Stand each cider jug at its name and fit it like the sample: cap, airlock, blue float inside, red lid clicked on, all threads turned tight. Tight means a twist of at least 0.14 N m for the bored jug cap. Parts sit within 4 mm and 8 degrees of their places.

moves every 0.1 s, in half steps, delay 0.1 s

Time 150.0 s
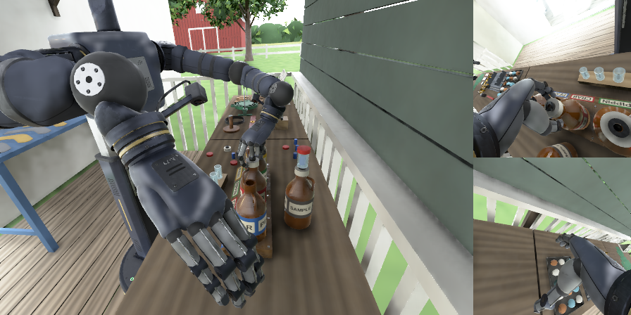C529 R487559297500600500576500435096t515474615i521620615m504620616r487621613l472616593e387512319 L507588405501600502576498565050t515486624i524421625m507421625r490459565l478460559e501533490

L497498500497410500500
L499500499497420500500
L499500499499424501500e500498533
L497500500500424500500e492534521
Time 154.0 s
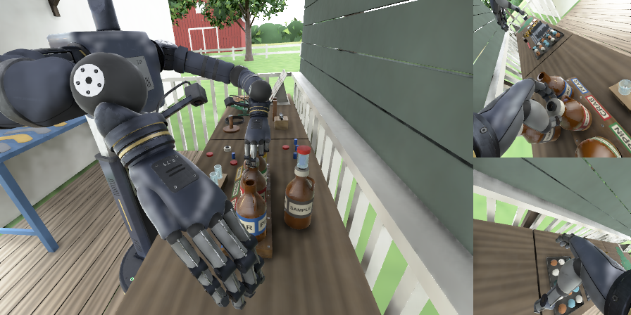C529 R487559297500600500576500435096t515474615i521620615m504620616r487621613l472616593e387511319 L507588404500600500519500598033t515477624i524428625m506428625r490458556l478459551e500538506

hold
L497500500500512500500
L497502500500536500500
L499506501500562500500
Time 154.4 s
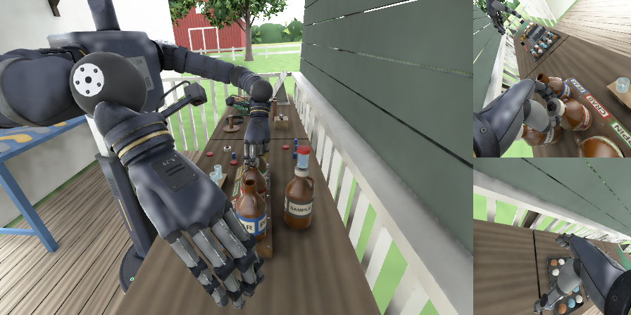C529 R487559297500600500576500435096t515474615i521620615m504620616r487621613l472616593e387511319 L507588404500600500527500596033t515477624i524428625m506428625r490458556l478459551e500538505

L499508501501580501500
L497506500503590500500
L497506500501594499500
L497508503500596500500
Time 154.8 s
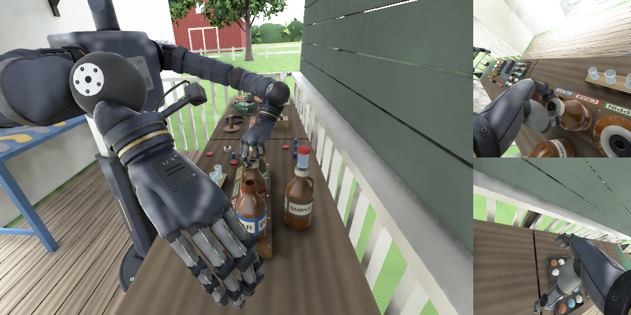C529 R487559297500600500576500435096t515474615i521620615m504620616r487621613l472616593e387511319 L507588404500600500577500563033t515477624i523428625m506428625r490458556l478459551e499538492

L498508504501596501500
L500506506503594500500
L500506506501584499500
L500500500500496500500t494463485i499520495m501514495r500499499
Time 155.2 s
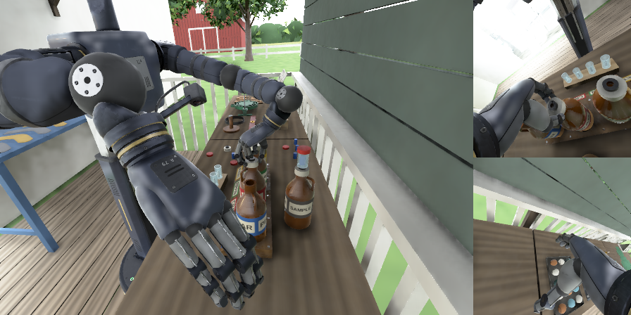C529 R487559297500600500576500435096t515474615i521620615m504620616r487621613l472616593e387511319 L507588403499600499600501499032t524477624i522427625m505431624r490458556l478459551e493533468

hold
Lt492463485
hold
hold
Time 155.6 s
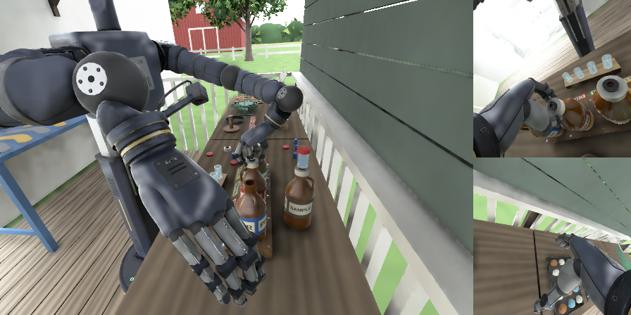C529 R487559298500600500576500435096t515474615i521620615m504620616r487621613l472616593e387511319 L507588404499600498600501508033t517476624i524427625m506428625r490457556l478459551e493534468

Lm500517493
hold
Lt499466487i498517495m500516494
Lt499484496i499508498m500507498
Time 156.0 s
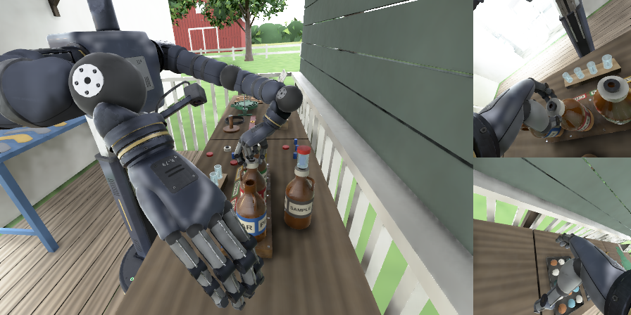C529 R487559297500600500576500435096t515474615i521620615m504620616r487621613l472616593e387511319 L507588403499600499600501508033t515477624i524428625m506428625r490457556l478459551e493534468

L499500501t501500500i500499500m501500500
Lt501501500i500498500m500498500
Lt501502500i500496500m500497500
Lt500502500i500496500m500496500
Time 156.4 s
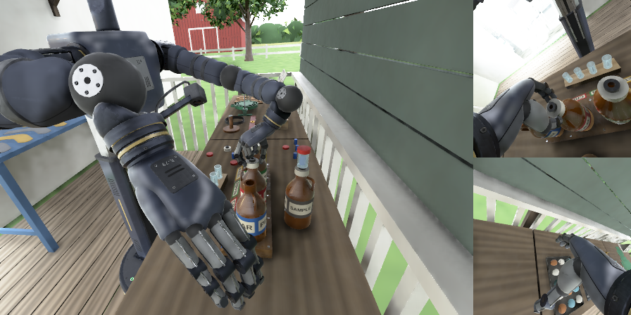C529 R487559297500600500576500435096t515474615i521620615m504620616r487621613l472616593e387511319 L507588403499600499600501508038t515480624i524427625m506427625r490457556l478459551e493534468

Lt500506500i500494500m500494500r500502502l500501502
Li500497500m500497500r500502506l500502505
Lt500503500r500501505l500501504
Lr500500503
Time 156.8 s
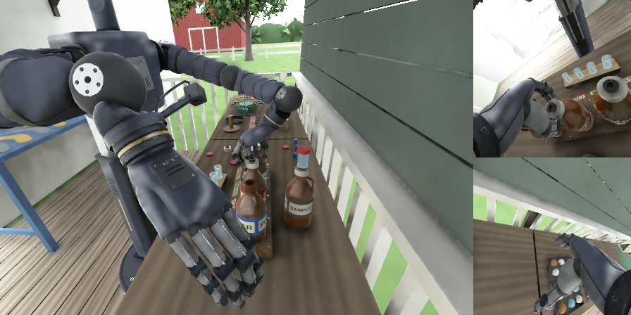C529 R487559297500600500576500435096t515474615i521620615m504620616r487621613l472616593e387511319 L507588404499600499600501508049t515486624i524421625m506422625r490459560l478460554e493534468

Li500499500m501499500r500500502l501500502
L500484500r500500502
L499464501r500500502
L495444515500496500500r500500502l500500502e523478533
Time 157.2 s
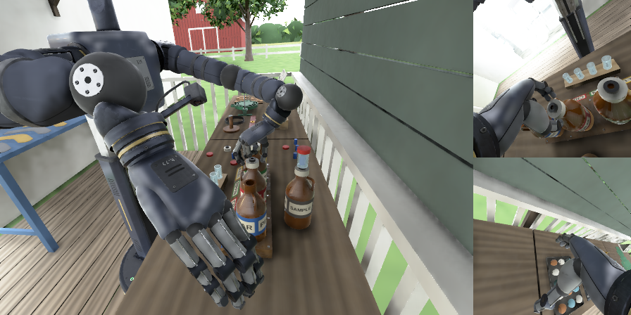C529 R487559297500600500576500435096t515474615i521620615m504620616r487621613l472616593e387511319 L507586403500600499600501508049t515486624i524421625m507421625r490459563l479460557e493533469

L493432537500492500500t500501500i500499500m500499500r500500502
L487442566500486500500r500500502
L481466594500480500500r500500502l500500501
L476490612500476500500
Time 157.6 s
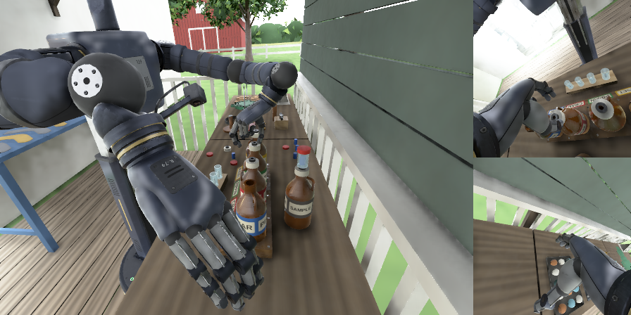C529 R487559297500600500576500435096t515474615i521620615m504620616r487621613l472616593e387511319 L504573414501600499599500516051t515486624i524420625m507420625r490459565l478460559e499530482

L474504619501476501500e505520647
L474514619500474503500l501501501e491516644
L474522616500474503500e477514641
L474526614501476501500
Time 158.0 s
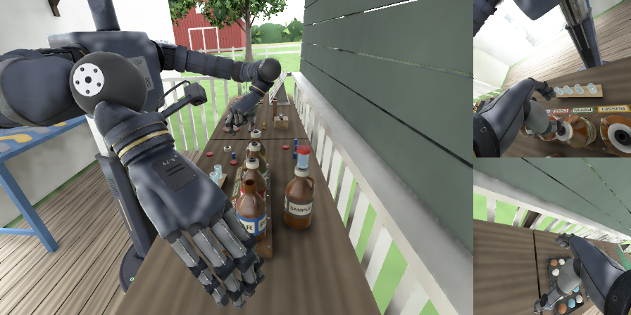C529 R487559297500600500576500435096t515474615i521620615m504620616r487621613l472616593e387511319 L499575440501600499594500535051t515486624i524420625m507420625r490459566l479461560e501535515

L474530614501476501500
L477534614501476501500
L476536612501476501500
L476538609500476500500
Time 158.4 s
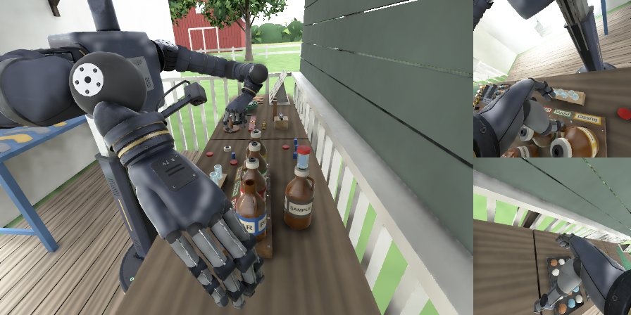C529 R487559297500600500576500435096t515474615i521620615m504620616r487621613l472616593e387511319 L493582465501600500586500552051t515486624i524420625m507420625r490459566l479461560e491536544

L476540609500476500500
L476544609500476500500
L477546608501476501500
L479550607501478501500
